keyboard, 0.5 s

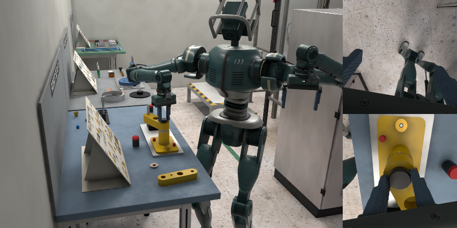R -34 601 1536, 0 100 0, -87 0 -49, 33. L 504 439 1265, 0 100 0, -98 0 20, 110. Base. Camera 1608, 0 35 94, 100 0 0

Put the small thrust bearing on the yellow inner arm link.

R> r3 z17
